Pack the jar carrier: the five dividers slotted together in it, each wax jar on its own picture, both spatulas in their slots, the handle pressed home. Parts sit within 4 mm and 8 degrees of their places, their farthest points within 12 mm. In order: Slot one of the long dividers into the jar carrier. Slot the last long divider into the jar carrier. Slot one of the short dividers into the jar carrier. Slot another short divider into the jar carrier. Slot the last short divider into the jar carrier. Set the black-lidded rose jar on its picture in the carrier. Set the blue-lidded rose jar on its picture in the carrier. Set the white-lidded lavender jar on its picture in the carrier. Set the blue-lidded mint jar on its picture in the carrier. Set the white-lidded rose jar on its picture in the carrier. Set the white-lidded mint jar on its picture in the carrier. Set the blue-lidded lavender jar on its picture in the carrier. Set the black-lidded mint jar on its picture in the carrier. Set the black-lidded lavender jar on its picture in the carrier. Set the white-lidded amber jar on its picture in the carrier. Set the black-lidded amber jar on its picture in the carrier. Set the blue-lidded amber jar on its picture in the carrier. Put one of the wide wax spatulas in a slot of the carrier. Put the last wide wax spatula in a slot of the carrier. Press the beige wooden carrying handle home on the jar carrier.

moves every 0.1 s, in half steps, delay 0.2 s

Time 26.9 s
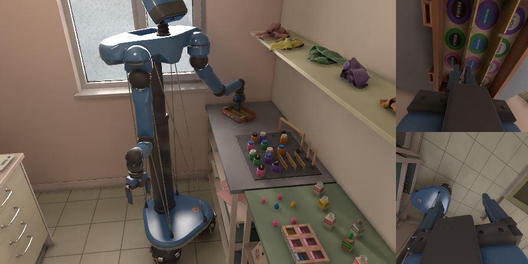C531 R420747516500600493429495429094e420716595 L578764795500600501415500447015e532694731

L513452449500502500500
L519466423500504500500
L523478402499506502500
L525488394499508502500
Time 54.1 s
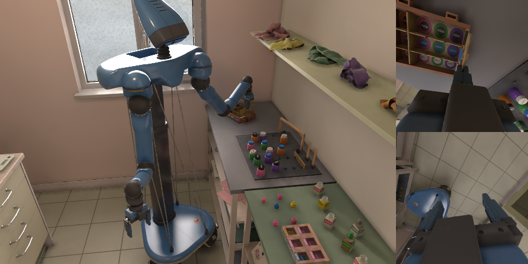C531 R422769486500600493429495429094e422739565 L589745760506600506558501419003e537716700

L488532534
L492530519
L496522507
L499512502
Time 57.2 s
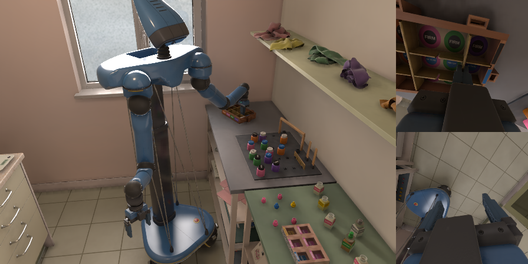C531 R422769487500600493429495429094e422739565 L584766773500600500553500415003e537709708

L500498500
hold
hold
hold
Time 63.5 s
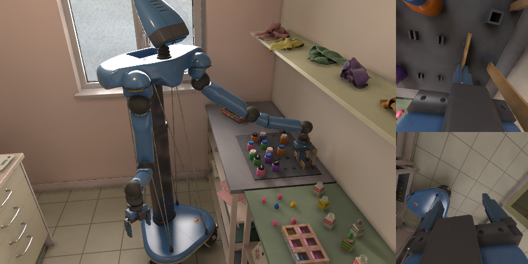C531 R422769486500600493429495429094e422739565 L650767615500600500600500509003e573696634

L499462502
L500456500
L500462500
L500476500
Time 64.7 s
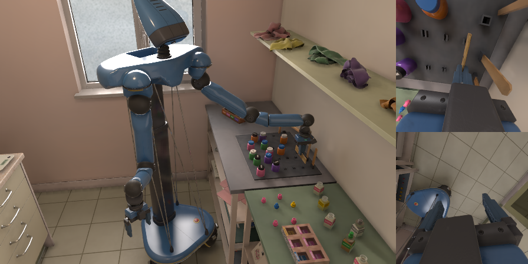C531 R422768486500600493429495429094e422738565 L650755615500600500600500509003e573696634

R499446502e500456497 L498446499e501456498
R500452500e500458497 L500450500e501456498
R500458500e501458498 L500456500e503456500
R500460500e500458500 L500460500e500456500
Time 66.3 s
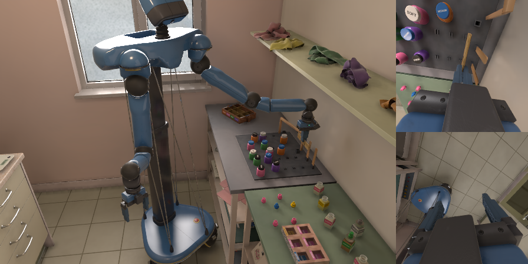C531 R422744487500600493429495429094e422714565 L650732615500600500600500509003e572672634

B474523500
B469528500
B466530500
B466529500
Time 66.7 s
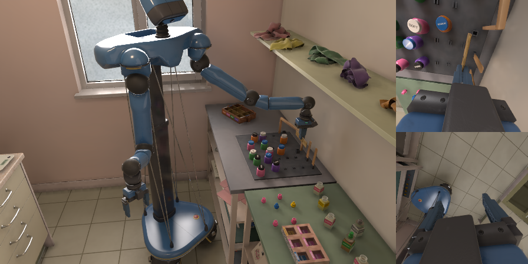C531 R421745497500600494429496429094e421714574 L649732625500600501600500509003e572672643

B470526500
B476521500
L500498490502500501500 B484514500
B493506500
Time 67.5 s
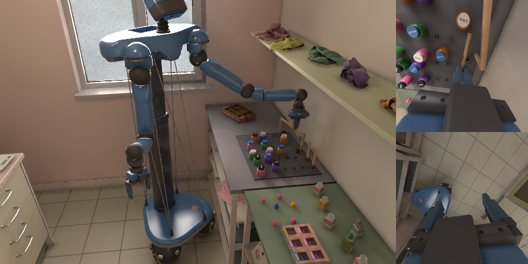C531 R420744521500600493429495429094e420714600 L648731649500600500600500509003e571672669

hold
L492500519 B500500500
L483504533
L470508556500506500500
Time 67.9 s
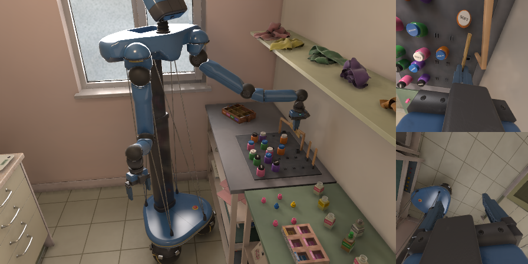C531 R420744521500600493429495429094e420714599 L648731649500600500600500509003e571672668

L458510577500512500500
L451512592500518500500
L449512598502524501500
L448514599502526501500
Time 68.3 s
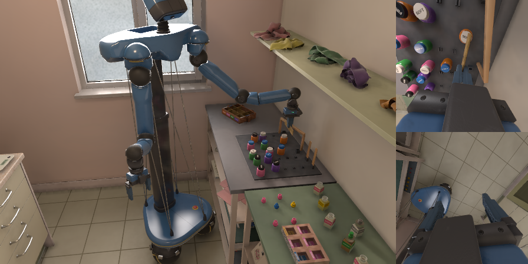C531 R420744520500600493429495429094e420714599 L641733662500600500600500503003e563683675

L449514598502524501500
L450514596502524501500
L449514598500526500500
L449514598500526500500
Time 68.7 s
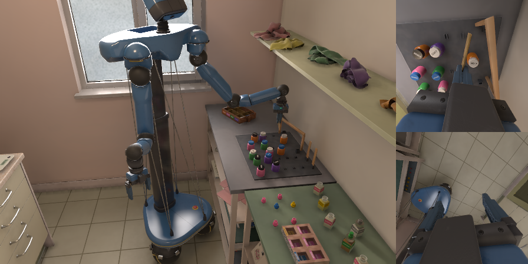C531 R420744521500600493429495429094e420714599 L629736684500600500599500484003e552695685

L449512598502524501500
L449512598502524501500
L450514599500526500500
L452514597500526500500
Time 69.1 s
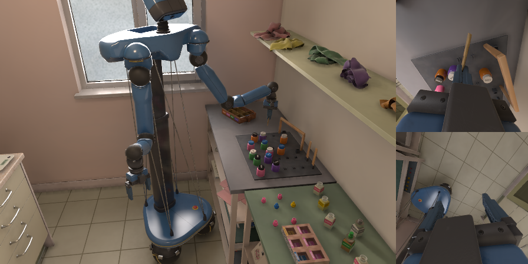C531 R420744520500600493429495429094e420714599 L618739706500600500594500465003e543701693

L450514596502526501500
L450512596502526501500
L449512598502524501500
L449512598500524500500
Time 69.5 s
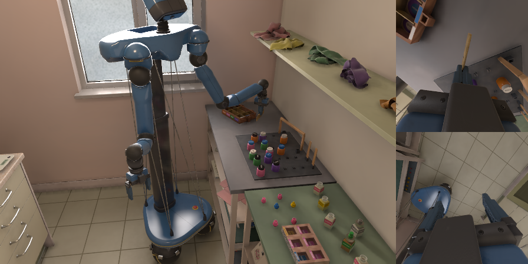C531 R420744520500600493429495429094e420714599 L607743728500600500585500447003e535704700

L449514598500526500500
L450514596502526501500
L450512596502526501500
L449512598502526501500
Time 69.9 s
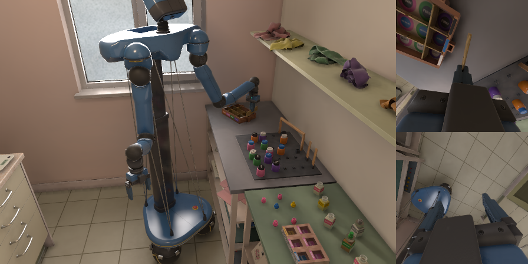C531 R420744520500600493429495429094e420714599 L595746749500600500573500432003e530705707

L450512596501524498500
L454514589501522498500
L458516580502518501500
L467516566502510501500
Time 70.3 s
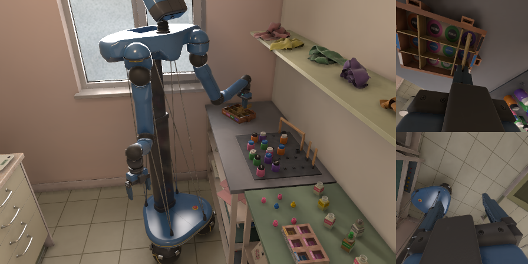C531 R420744520500600493429495429094e420714599 L584749770500600500559500419003e527704715

L475516549500504500500
L485516531
L492514516
L495508506
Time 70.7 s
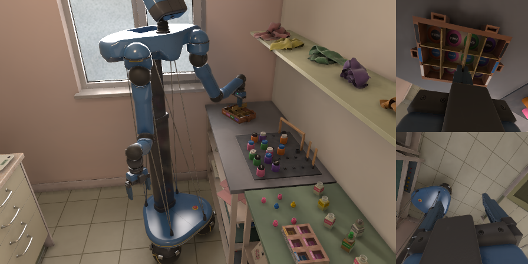C531 R420744521500600493429495429094e420714599 L578752784500600500553500415003e526701723

hold
hold
hold
hold
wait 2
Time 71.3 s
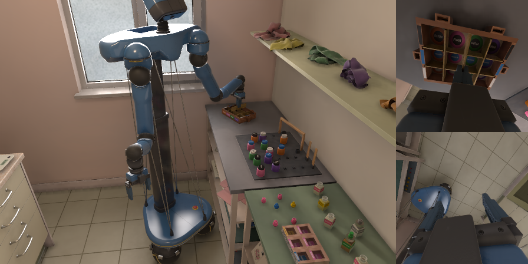C531 R420744520500600493429495429094e420714599 L577754785500600500553500415003e526701724

L500500497
L499500494
L499506494
L500512497
L500518500
L500520500
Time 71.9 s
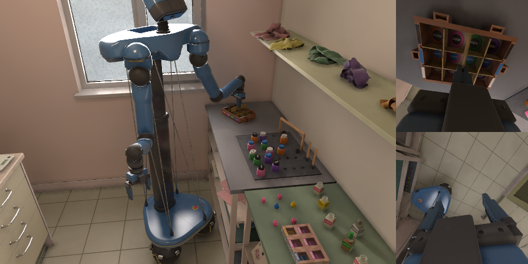C531 R420744520500600493429495429094e420714599 L577755784500600500553500415003e526701723

L500522500
L498526499
L500530500
L500532500
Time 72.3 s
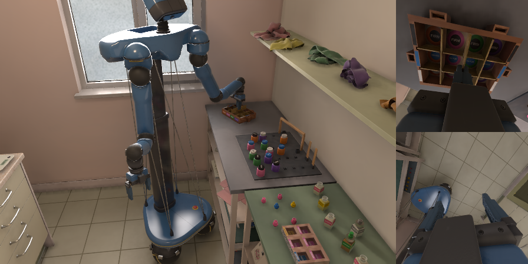C531 R420744520500600493429495429094e420714599 L577759784500600500553500415003e526702723

L500530500
L500528500
L500520500
L500512500
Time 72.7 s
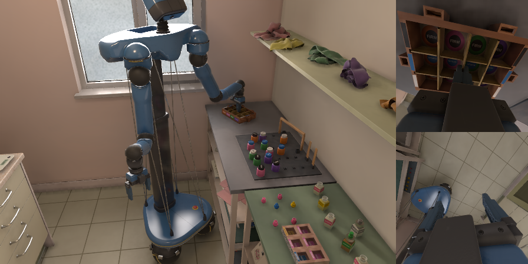C531 R420744520500600493429495429094e420714599 L577764784500600500553500415003e526701723

hold
hold
hold
L500504500
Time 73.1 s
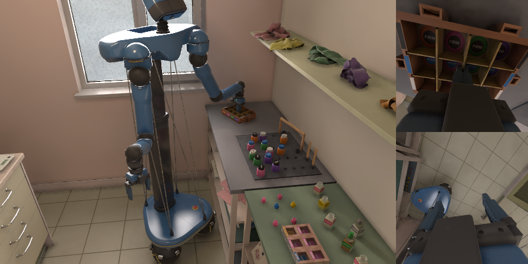C531 R420744520500600493429495429094e420714599 L577766784500600500553500415003e526701723

L500500500500500500512
hold
hold
hold
hold
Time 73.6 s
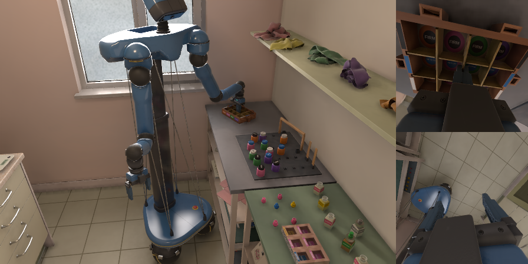C531 R420744521500600493429495429094e420714599 L577766784500600500553500415007e526701723

hold
L500484500
L498468499500500500539
L499452492
L499440479
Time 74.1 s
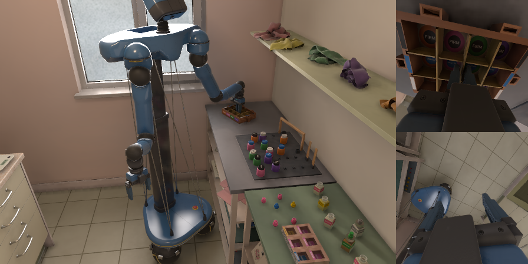C531 R420744520500600493429495429094e420714599 L577765784500600500553500415015e526701723

L502444453
L502456424
L504470403
L505484393
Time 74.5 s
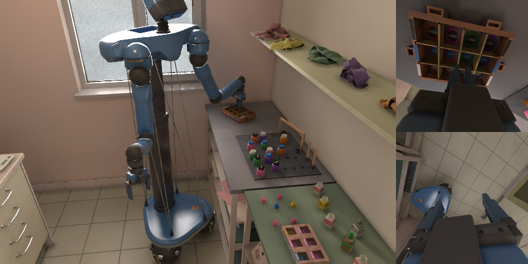C531 R420744521500600493429495429094e420714599 L577753779500600500553500415022e524704719

L504494390
L504498390
L504500390
L503502392
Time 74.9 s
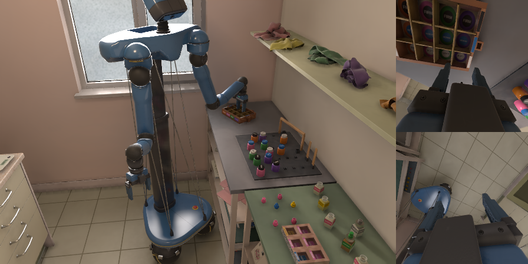C531 R420744520500600493429495429094e420714599 L578749757500600501553501415054e519709706

L503502392500502500500
L504500390
L506500391500500497500
L506502391
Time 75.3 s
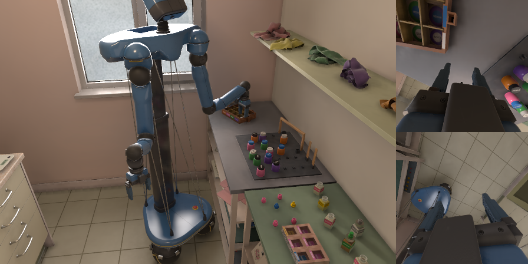C531 R420744520500600493429495429094e420714599 L579749733500600501553501415054e511713696

L506502391
L504502390498500499500
L504500390
L504500390
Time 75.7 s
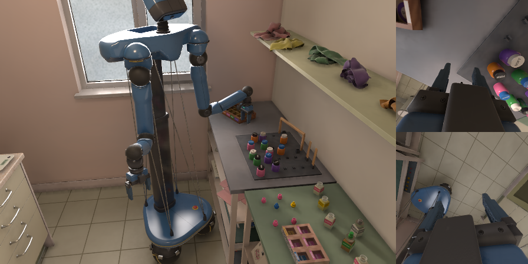C531 R420744520500600493429495429094e420714599 L580749709501600502553501415054e505714689

L506500391497500500500
L506502391
L506502389
L506500389497500500500
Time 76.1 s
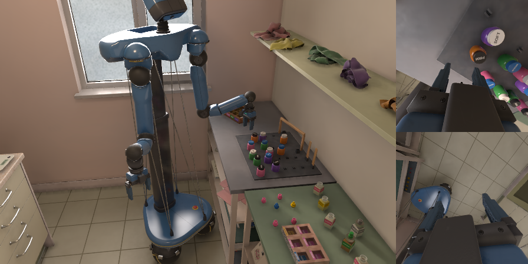C531 R420744520500600493429495429094e420714599 L581749685501600501553500415054e504714687

L504500390
L504500390499500502500
L506500389
L507500390499500502500
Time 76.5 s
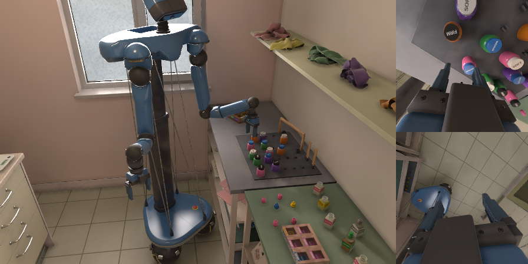C531 R420744520500600493429495429094e420714599 L581749661501600501553500415054e508714683

L506500391
L504500390
L506500389
L506500391
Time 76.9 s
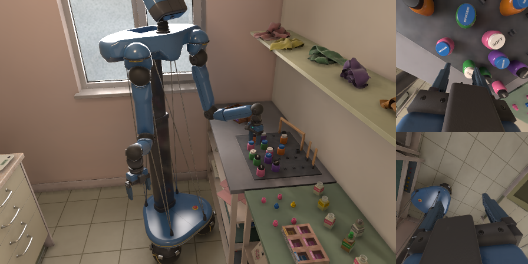C531 R420744520500600493429495429094e420714599 L582749637500600501553501415054e516711675

L504500390
L503500392
L504500400
L505504411
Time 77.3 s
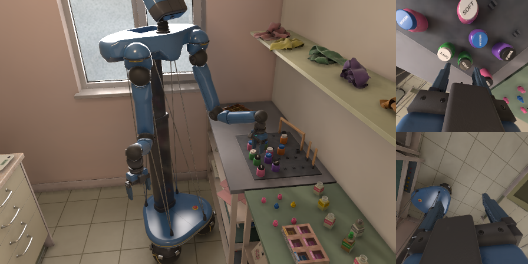C531 R420744520500600493429495429094e420714599 L583749613500600501553501415054e524707663

L504506429
L503508446
L502512466
L501512483
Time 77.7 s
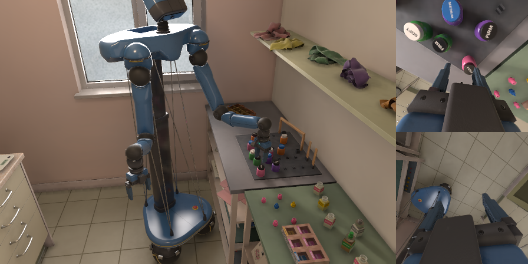C531 R420744520500600493429495429094e420714599 L584750594500600501553501415054e530700651

L499508492
hold
hold
hold
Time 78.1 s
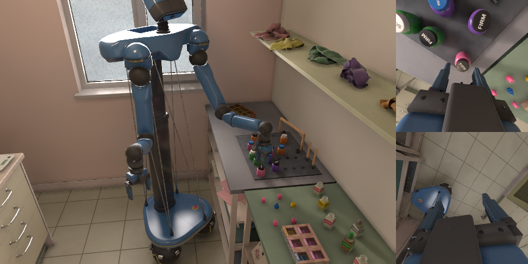C531 R420744520500600493429495429094e420714599 L584752588500600501553500415054e531697648

hold
L500510500
L500520497
L500528497
L500530500
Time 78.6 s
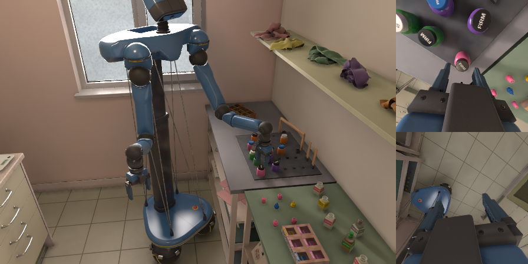C531 R420744520500600493429495429094e420714599 L584753588500600500553500415054e531697648

L500526500
L500518500
L500508500
hold
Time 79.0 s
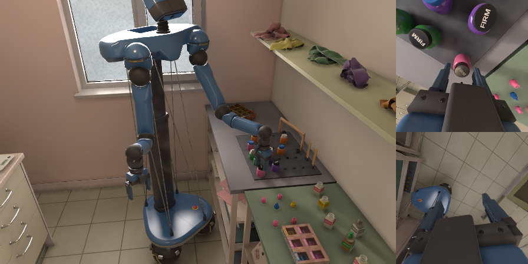C531 R420744520500600493429495429094e420714599 L584760588500600500553500415054e531697647

hold
L500498500499500502460
L500500500499500502460
L500500500500500500460
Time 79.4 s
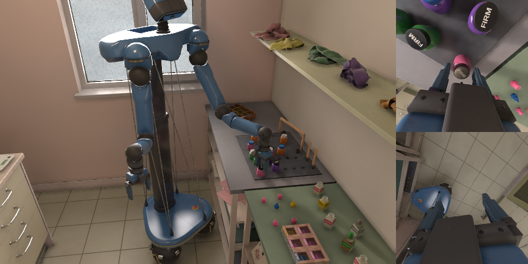C531 R420744520500600493429495429094e420714599 L584761588500600500553500415054e531697647

L500500500500500500460
L500498500500500500464
hold
hold
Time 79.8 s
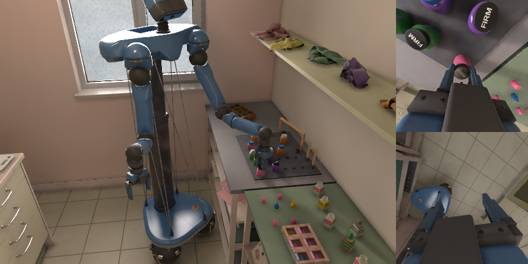C531 R420744520500600493429495429094e420714599 L584761588499600500553500415035e531697647

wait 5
L499498502
hold
hold
hold
L500482500
L499462502
L500436510500498500500
L500418526500496500500
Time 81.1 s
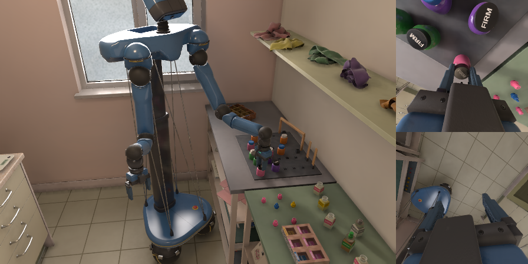C531 R420744520500600493429495429094e420714599 L584759588499600500553500415035e531697647

L500426554500494500500
L500448582500492500500
L500474601500490500500
L501492609500488500500
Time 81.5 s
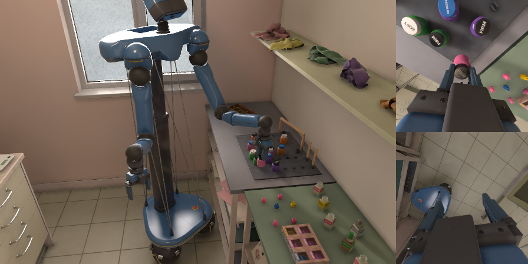C531 R420744520500600493429495429094e420714599 L584744594500600499555499417035e530700651

L502500612498488496500
L502500612496488492500
L501500609496488492500
L501500609498488493500
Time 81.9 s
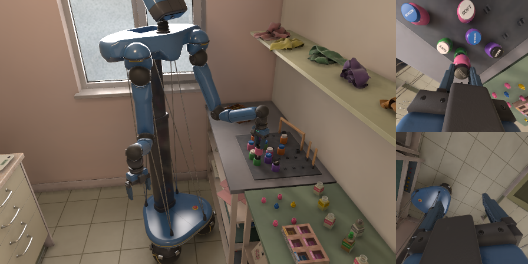C531 R420744520500600493429495429094e420714599 L585741617502600498562497421035e524707665

L502502612499490494500
L502502612499490494500
L503500611501488496500
L503500611503488497500
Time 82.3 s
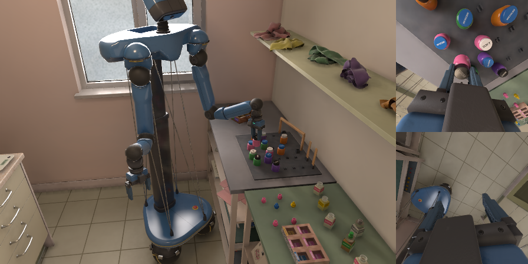C531 R420744520500600493429495429094e420714599 L585741641507600495568492427035e515712677

L502500612504488498500
L502500612504488498500
L502500612504488498500
L500500614503488500500
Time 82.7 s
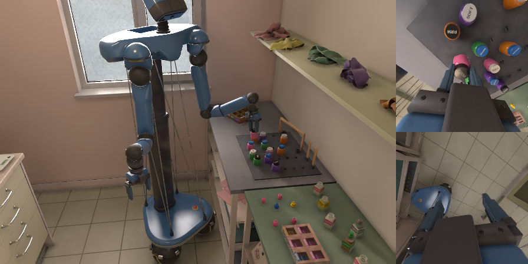C531 R420744520500600493429495429094e420714599 L585741665510599497574490433035e508714684

L500500614503488500500
L500500614504488501500
L502500612504488501500
L502500612504488501500
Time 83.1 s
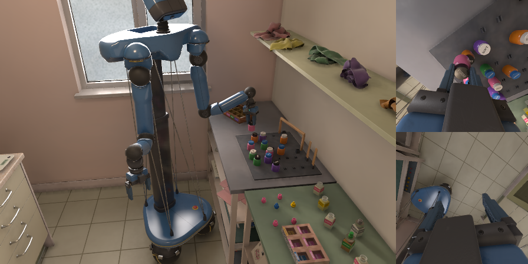C531 R420744520500600493429495429094e420714599 L585741690511599499579490440035e506714687

L500500614503488503500
L500500614503490503500
L500500614503490503500
L500500614502488504500
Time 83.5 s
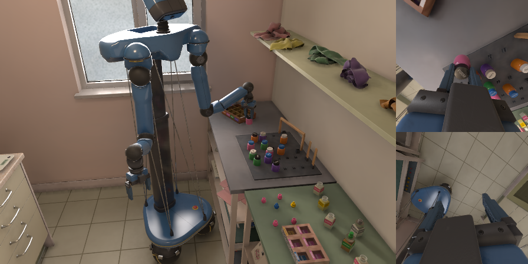C531 R420744520500600493429495429094e420714599 L585741714510600502585493447035e509713691

L502498612501488506500
L500498611499488507500
L499500612496488507500
L499500612495488509500
